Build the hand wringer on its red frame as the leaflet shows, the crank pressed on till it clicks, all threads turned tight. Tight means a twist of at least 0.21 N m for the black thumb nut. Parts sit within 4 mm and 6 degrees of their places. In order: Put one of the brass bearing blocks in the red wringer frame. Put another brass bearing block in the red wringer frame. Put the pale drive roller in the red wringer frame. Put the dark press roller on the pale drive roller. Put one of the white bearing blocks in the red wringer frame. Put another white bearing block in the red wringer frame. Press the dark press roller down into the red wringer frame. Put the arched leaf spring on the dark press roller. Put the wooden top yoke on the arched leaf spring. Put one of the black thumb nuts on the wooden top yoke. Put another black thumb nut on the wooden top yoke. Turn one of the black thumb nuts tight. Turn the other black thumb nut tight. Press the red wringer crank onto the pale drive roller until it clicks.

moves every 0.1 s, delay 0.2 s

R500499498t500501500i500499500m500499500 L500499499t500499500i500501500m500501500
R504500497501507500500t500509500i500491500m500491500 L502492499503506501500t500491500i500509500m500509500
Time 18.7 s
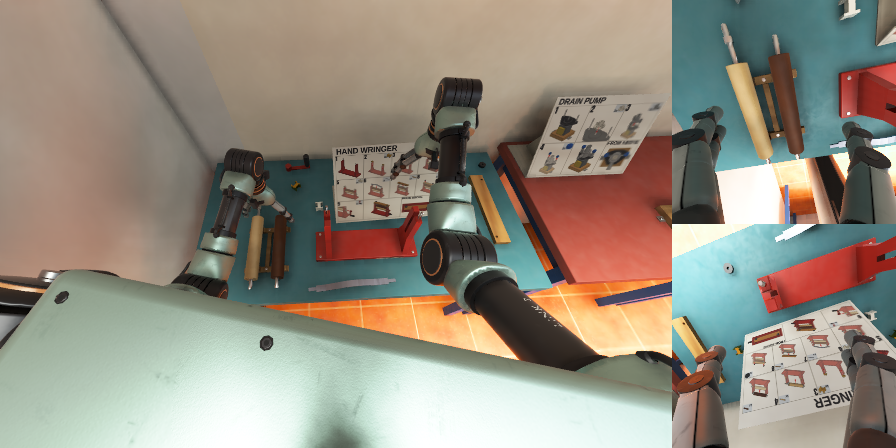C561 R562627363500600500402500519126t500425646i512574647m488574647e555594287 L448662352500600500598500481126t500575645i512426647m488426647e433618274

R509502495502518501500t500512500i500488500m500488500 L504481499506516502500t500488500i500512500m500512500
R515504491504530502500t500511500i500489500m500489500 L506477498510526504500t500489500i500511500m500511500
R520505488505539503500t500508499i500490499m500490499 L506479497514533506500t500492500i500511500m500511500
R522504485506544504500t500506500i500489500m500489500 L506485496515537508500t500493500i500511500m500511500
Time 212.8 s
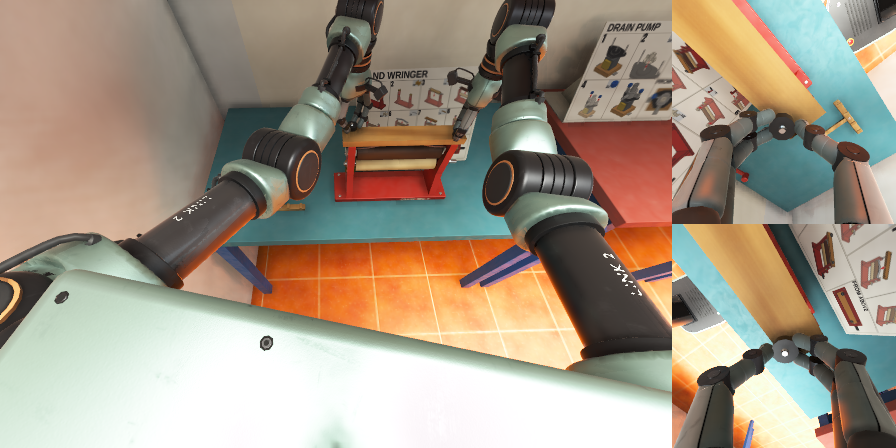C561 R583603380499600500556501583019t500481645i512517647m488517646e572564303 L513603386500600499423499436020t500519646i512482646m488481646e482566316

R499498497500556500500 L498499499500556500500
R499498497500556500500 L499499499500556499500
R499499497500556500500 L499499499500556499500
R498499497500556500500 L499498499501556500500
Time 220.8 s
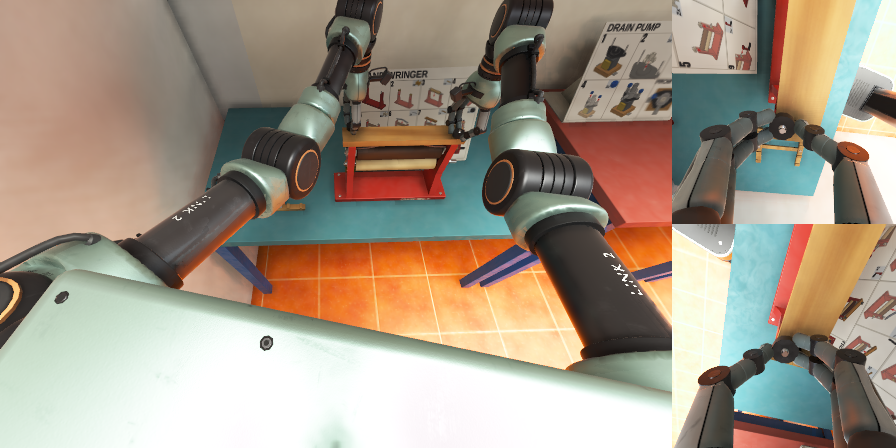C561 R584603380500600499463501593018t500481645i512517647m488517646e572563303 L514603387501600499509499400019t500519646i512482646m488482646e481566317

R500498497500555499500m500471486 L498498499501556500500
R500498497500558500500 L498498499500558500500i500528486m500528486
R500498497500558500500 L499498499500558500500
R500498497500558499500 L499498499500558499500
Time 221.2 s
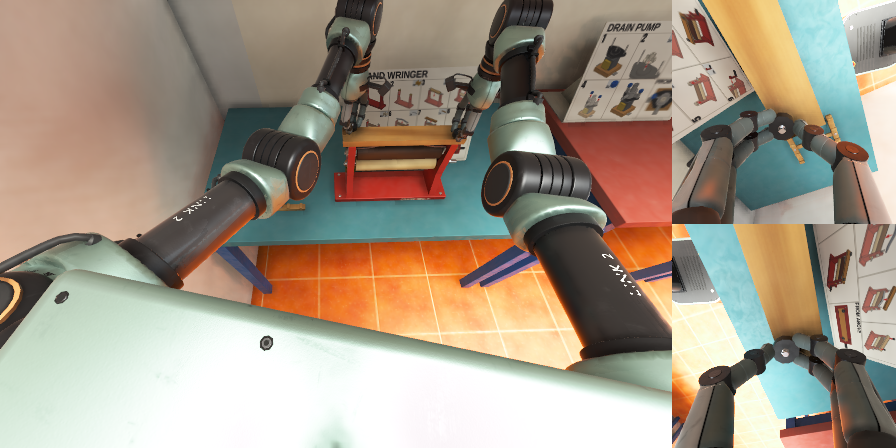C561 R584603380500600499531501595017t500482645i512517647m488516646e572564303 L513603386500600499444499417017t500517645i512483646m488483646e482566316

R499498497500559499500 L499498498500560499500
R499498497500555500500 L499498497500555500500
R500498496500535500500 L500498497501535500500
R500498496500514500500 L500498495500515500500i500531485m500525488
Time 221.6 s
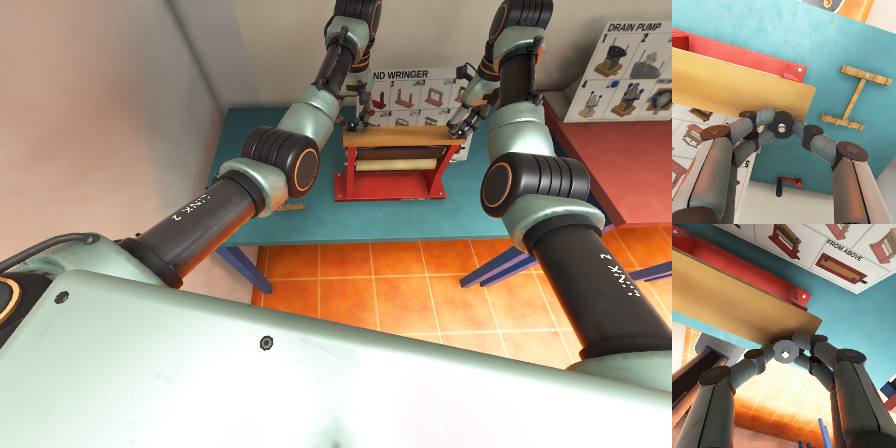C561 R583603379500600500592500540017t500482645i512517646m488516646e572564302 L513603387500600499401500487017t500517645i512482646m488484645e481566316

L500498495500504500500
hold
R500498496500505500500 L500498495500506500500
R500498496500526500500 L500498496500526500500
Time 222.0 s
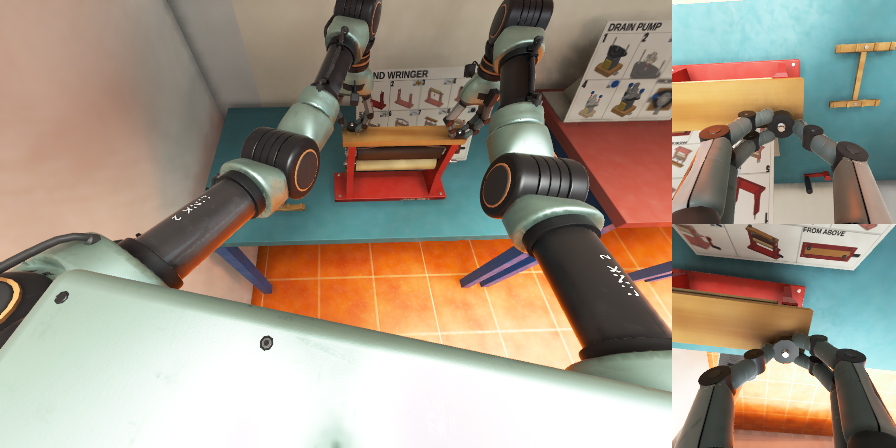C561 R583603379500600500598500520017t500482645i512517646m488516646e572564302 L513603387500600499400500507017t500517645i512481646m488484645e481566316

R500498496500543500500 L500498496500543500500
R500498496500534500500 L499498495500535500500
R500498495500515500500 Li500533484m500523489
Rt500536479i500471486m500470485
